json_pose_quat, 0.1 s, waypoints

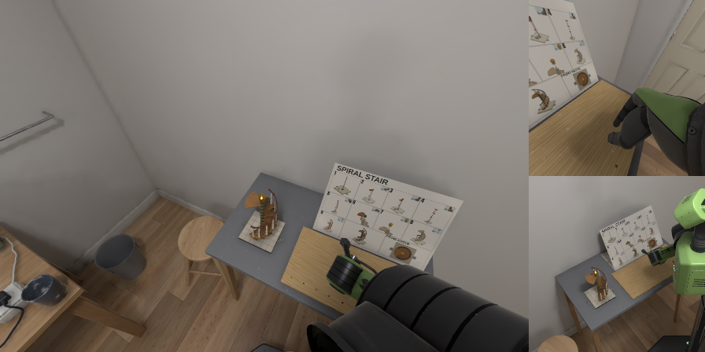R 171 -409 118, 23 -17 -96, -70 -71 -4, 5, tips 15 32 125, 16 61 125, 6 44 74, -10 40 66. Base. Head -29 46. Camera 121 -39 821, 61 -33 -72, -48 -88 0
{"arm": {"position": [0.171, -0.409, 0.118], "rotation": [0.037, 0.914, -0.378, 0.139], "gripper": 0.005, "thumb": [0.015, 0.032, 0.125], "index": [0.016, 0.061, 0.125], "middle": [0.006, 0.044, 0.074], "ring": [-0.010, 0.040, 0.066]}, "base": [0.000, 0.000, 0.000], "head": [-0.499, 0.801]}

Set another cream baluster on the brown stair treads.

{"arm": {"position": [0.172, -0.409, 0.118], "rotation": [0.035, 0.916, -0.376, 0.138], "gripper": 0.006}, "base": [0.000, 0.000, -0.161], "head": [-0.491, 0.802]}
